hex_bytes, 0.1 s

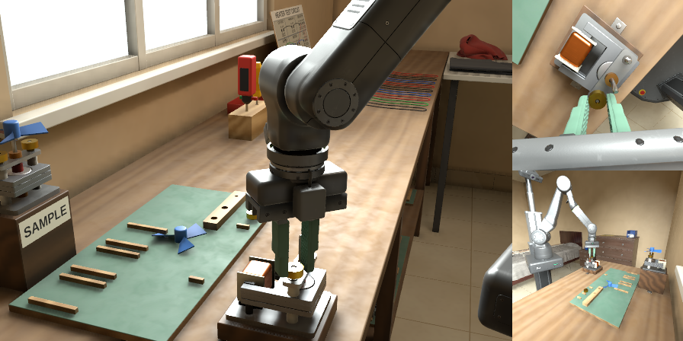R 48 347 606, 0 100 0, 93 0 36, 24. Base. Camera 466, 0 35 94, 100 0 0

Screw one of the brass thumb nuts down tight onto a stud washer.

7FF7FB80080080AAA2FF8800800800
